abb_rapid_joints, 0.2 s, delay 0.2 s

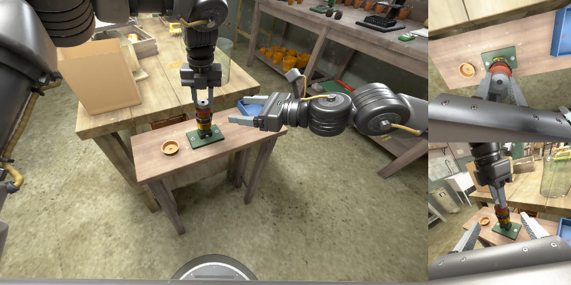R joints 80 51 -76 131 -27 -19 -85, 517 -71 192, 48 82 -31, 87 -50 0, 87. L joints 120 -3 -117 69 -74 38 159, 583 40 162, 0 0 -100, -2 -100 0, 35. Torso joints 603. Camera 128 1 496, 66 1 -76, 1 -100 0
T_ROB_R: MoveAbsJ [79.5,50.7,-76.4,130.6,-26.9,-18.8,-85.4], vmax, fine, tool0;
T_ROB_R: g_MoveTo 87.0;
T_ROB_L: MoveAbsJ [119.6,-3.1,-117.1,69.0,-74.5,37.8,159.1], vmax, fine, tool0;
T_ROB_L: g_MoveTo 35.4;
Set_torso [603.2];

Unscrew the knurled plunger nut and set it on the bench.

T_ROB_R: MoveAbsJ [79.5,50.7,-76.4,130.6,-26.9,-18.8,-85.5], vmax, fine, tool0;
T_ROB_L: MoveAbsJ [119.6,-3.3,-117.1,68.8,-74.5,37.8,159.1], vmax, fine, tool0;
T_ROB_L: g_MoveTo 46.4;
